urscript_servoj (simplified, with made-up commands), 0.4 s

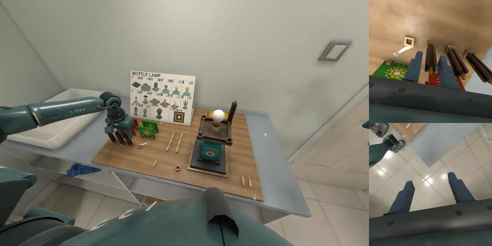R joints 107 73 -79 108 -75 114 -23, 379 -361 364, 0 1 -100, 88 -47 0, 63. L joints 78 67 -94 94 -96 76 -152, 453 389 92, 0 1 -100, 0 100 1, 29. Torso joints 413. Base. Head 12 43. Camera 110 17 567, 72 15 -68, 21 -98 0
right: servoj([1.8657, 1.2672, -1.3722, 1.8882, -1.3159, 1.9867, -0.3971])
right: rq_move(110)
left: servoj([1.3552, 1.1626, -1.6324, 1.6347, -1.6811, 1.3217, -2.6533])
left: rq_move(187)
set_torso([0.413])
set_base([0.000, 0.000, 0.0000])
set_head([0.2088, 0.7492])

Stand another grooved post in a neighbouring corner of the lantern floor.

left: rq_move(254)
set_base([0.000, 0.000, 0.0002])
